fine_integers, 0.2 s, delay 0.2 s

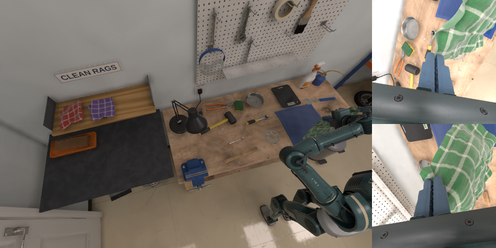R 442 -123 414, 59 15 -80, -81 9 -58, 2. L 441 84 415, 59 -12 -80, -81 -11 -58, 2. Base. Camera 170 857 1218, 47 -8 -88, -24 -97 -4
44185,-12315,41433,-17581,18371,-4201,200,44143,8378,41452,-19817,18390,-7727,177,0,0,0

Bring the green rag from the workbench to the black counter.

44213,-12225,41411,-17580,18366,-4207,0,44155,8466,41444,-19810,18384,-7747,6,-82,3854,0
